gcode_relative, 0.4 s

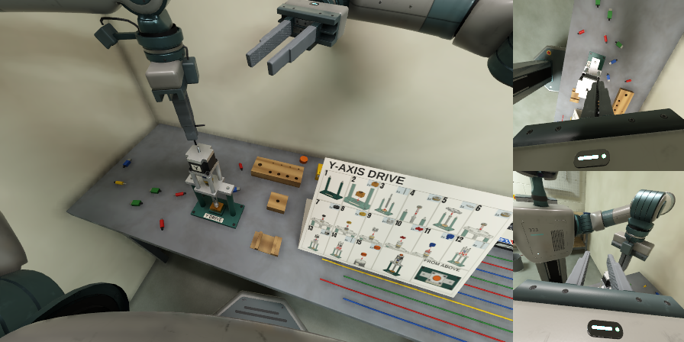R 500 56 1260, -79 55 -26, 57 82 0, 40. L 463 218 1107, -1 0 -100, 96 29 0, 3. Base. Head 9 50. Camera 132 13 1397, 63 10 -77, 15 -99 0

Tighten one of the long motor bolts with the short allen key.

T2 G91 G1 X-0.9 Y-1.1 Z0.7 A-0.1 B-0.2 C49.0 S0.4
